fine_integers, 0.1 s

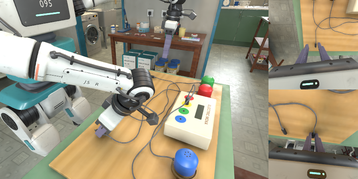R 420 -136 810, -54 3 -84, -6 -100 0, 13. L 500 352 935, -10 -1 -100, 10 -99 0, 40. Base. Camera 677 -427 1204, -35 77 -53, 91 41 -1
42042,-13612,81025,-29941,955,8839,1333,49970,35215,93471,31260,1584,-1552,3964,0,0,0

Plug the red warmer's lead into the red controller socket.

42170,-13632,81633,-30008,962,8660,0,49972,35214,93472,31261,1583,-1551,3964,-11,-1,1
